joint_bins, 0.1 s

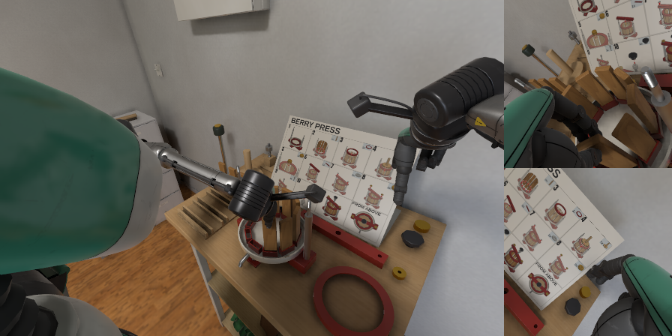R joints 133 64 -100 106 -97 76 -136, 559 -262 293, 0 0 -100, 100 -1 0, 96, tips 15 -12 123, 23 106 124, 6 106 125, -10 40 66, -21 39 60. L joints 112 16 -94 113 61 -107 120, 467 -18 172, 11 2 -99, -89 -45 -11, 5, tips 15 -36 124, 25 -55 126, 7 -57 124, -10 -43 56, -22 -42 51. Torso joints 177. Base. Camera 119 -205 580, 71 44 -54, 47 -88 -10

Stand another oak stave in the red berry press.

128 128 128 128 128 128 128 255 128 128 128 128 128 128 128 128 128 128 128 128 128 128 128 130 131 128 130 130 131 125 0 128 128 128 128 128 128 128 128 128 128 128 128 128 128 128 128 128 128 128
